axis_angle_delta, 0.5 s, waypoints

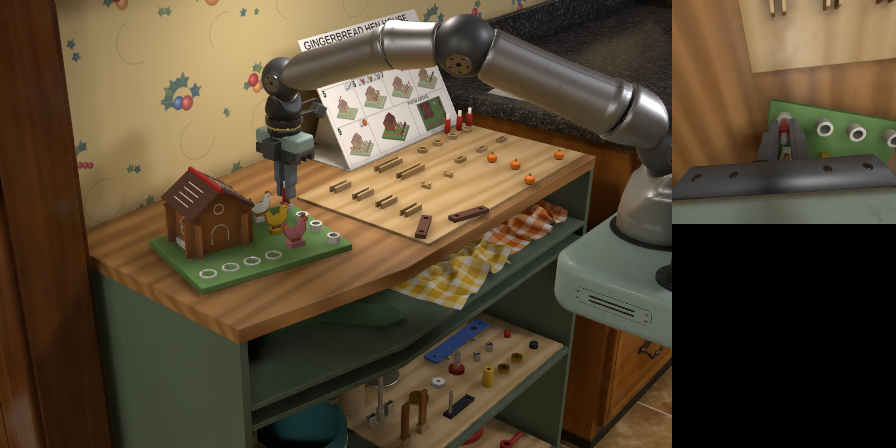R 665 278 53, 0 0 -100, -100 1 0, 13. Base. Camera -483 1436 748, 60 -68 -43, -75 -66 -1

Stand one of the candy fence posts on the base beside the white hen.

position: 0.0 0.0 -0.9; gripper: 0.8
base: 0.0 0.0 0.0
